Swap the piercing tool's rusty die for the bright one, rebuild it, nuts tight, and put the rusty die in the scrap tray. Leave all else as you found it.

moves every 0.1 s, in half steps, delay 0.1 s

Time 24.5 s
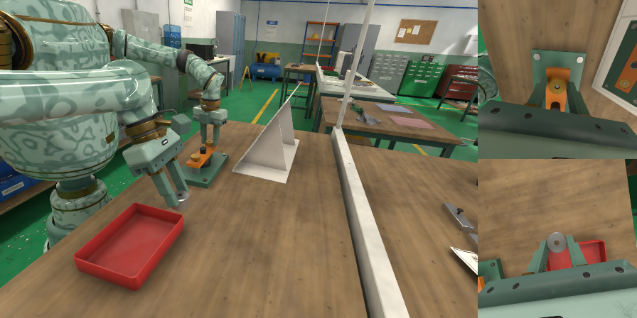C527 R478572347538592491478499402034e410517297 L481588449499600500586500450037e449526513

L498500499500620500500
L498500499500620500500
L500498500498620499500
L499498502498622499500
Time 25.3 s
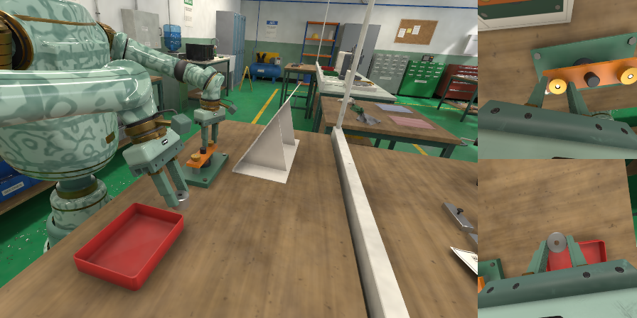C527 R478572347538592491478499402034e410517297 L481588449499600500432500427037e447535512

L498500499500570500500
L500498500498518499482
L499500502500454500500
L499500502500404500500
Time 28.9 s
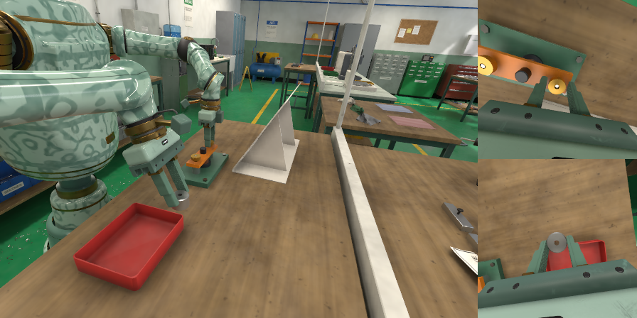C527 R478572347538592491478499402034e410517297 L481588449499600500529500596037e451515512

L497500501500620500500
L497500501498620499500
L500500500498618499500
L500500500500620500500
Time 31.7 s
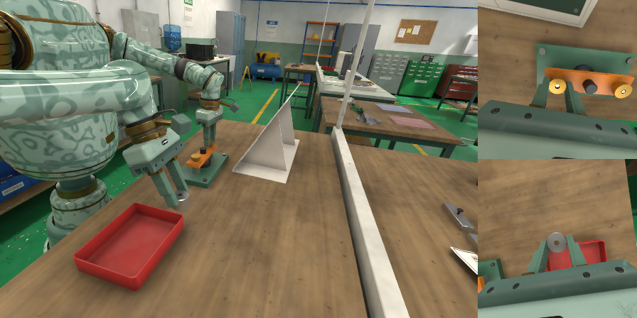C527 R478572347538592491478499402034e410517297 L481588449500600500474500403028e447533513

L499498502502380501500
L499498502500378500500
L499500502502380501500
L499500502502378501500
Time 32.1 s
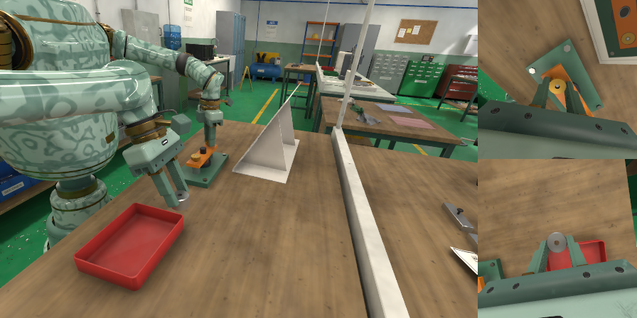C527 R478572347538592491478499402034e410517297 L481588449500600500560500420028e449528513

L499500502502380501500
L499500502502380501500
L499500502502380501500
L499500502502378501500e504482498
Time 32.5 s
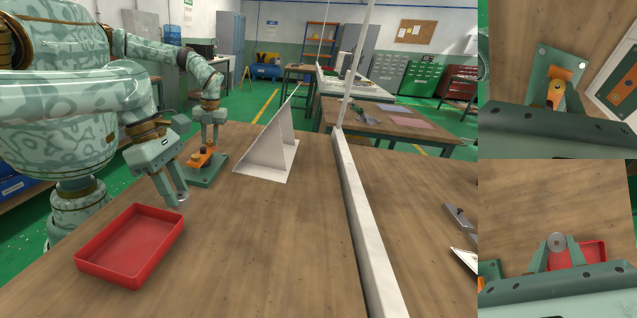C527 R478572347538592491478499402034e410517297 L481587449500600500600500497028e450522513

L499500502502380501500
L499500502502382501500
L499500502502380501500
L499500502500378500500
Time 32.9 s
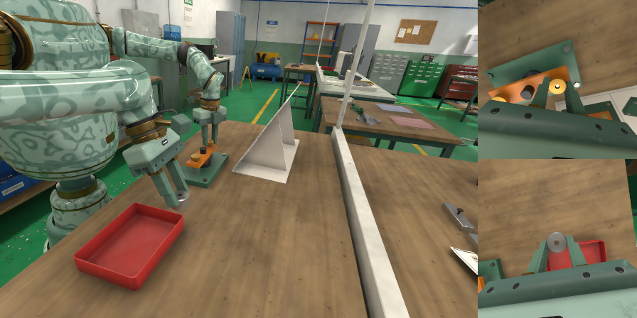C527 R478572347538592491478499402034e410517297 L481587449500600500565500576028e451518513

L499500502500380500500
L499500502500378500500
L499500502500380500500
L499500502502382501500
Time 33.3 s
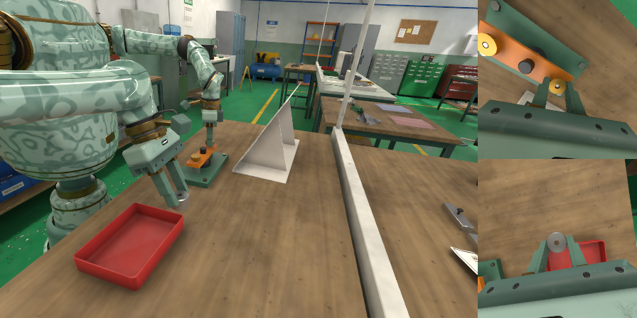C527 R478572347538592491478499402034e410517297 L481587449500600500479500598028e452512512

L499500502502388501500
L499500502500430500500
L499500502500484500510
L499500502500544500509
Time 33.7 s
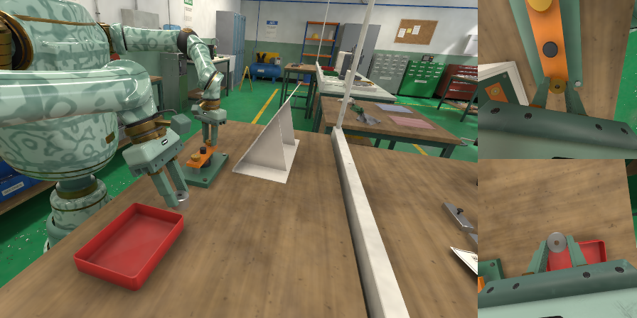C527 R478572347538592491478499402034e410517297 L481587449500600500419500559028e452507510

L499500502500594500500
L499500502500616500500
L499500502500622500500
L497498501500618500500
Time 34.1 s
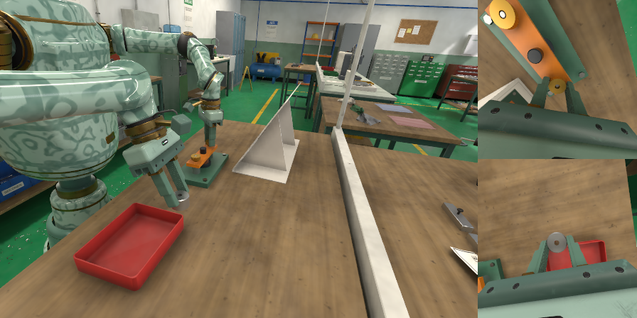C527 R478572347537592491478499402034e410517297 L481587449500600500463500593037e452511511

L498498499500616500500
L500500500500618500500
L500500500500620500500
L500500500500620500500
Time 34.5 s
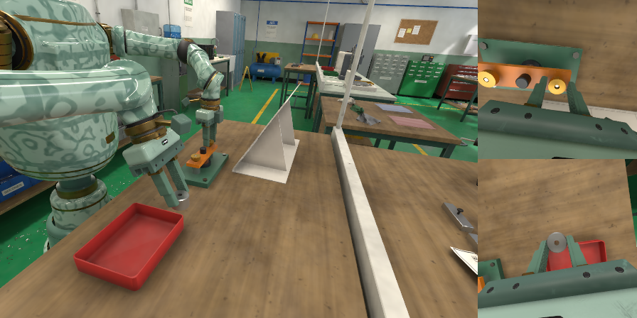C527 R478572347538592491478499402034e410517297 L481587449500600500548500588037e451516513

L500498500500618500500
L499498502500616500500
L497500501500618500500
L498500499498618499500
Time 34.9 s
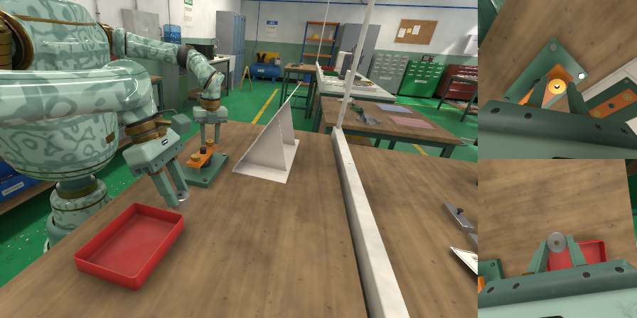C527 R478572347538592491478499402034e410517297 L481587449499600500598501518037e450522513

L498500499498618499500
L500500500500620500500
L500498500500618500500
L500498500500618500500
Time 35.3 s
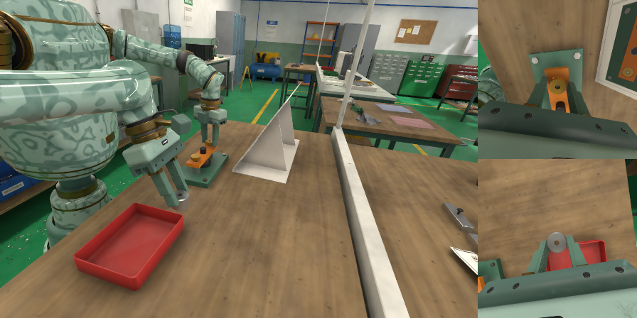C527 R478572347538592491478499402034e410517297 L481587449499600500576501435037e449527513

L499500502498618499500
L497500501498618499500
L497500501500618500500
L498498499501618498500
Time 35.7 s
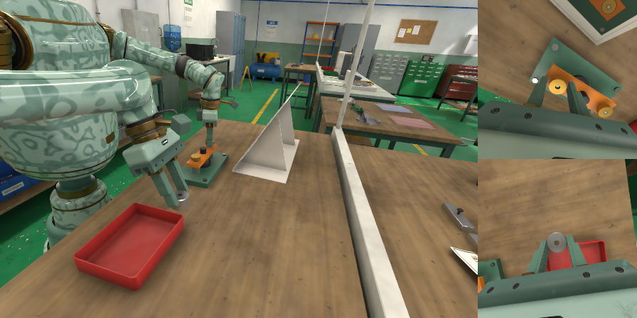C527 R478572347538592491478499402034e410517297 L481587449499600500498500400037e448532513

L500500500500620500500
L500500500500620500500
L500500500498610499500
L498498499498570499500
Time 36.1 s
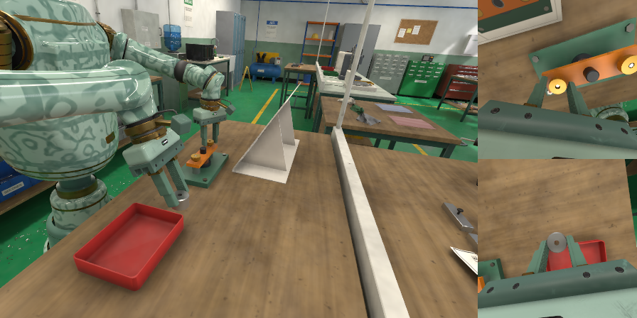C527 R478572347538592491478499402034e410517297 L481587449499600501422500438037e447536512

L497498501500518500482
L497500501500454500500
L500500500500406500500
L500500500500384500500
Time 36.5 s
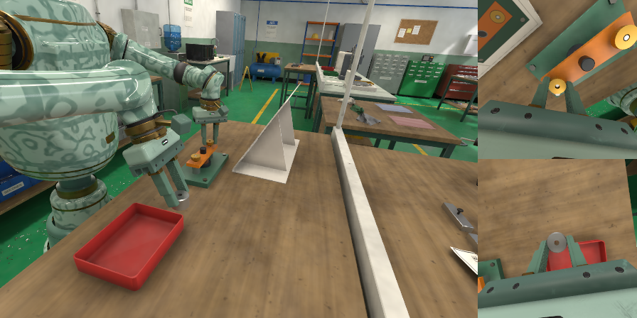C527 R478572347538592491478499402034e410517297 L481587449500600500412500452029e446537512

L500500500500380500500e505484503
L499500502500382500500
L499500502500382500500
L499500502502382501500
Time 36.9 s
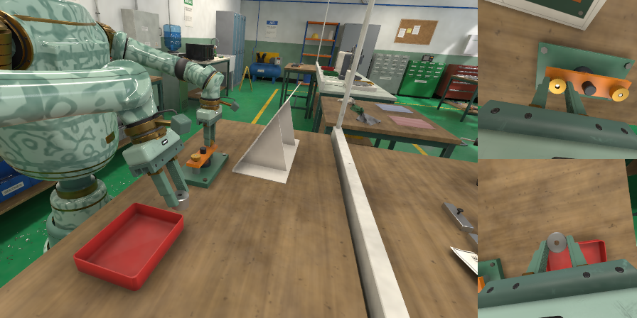C527 R478572347538592491478499402034e410517297 L481587449500600500481500402029e448533513

L499500502502380501500
L499500502500382500500
L499500502500380500500
L499500502502382501500
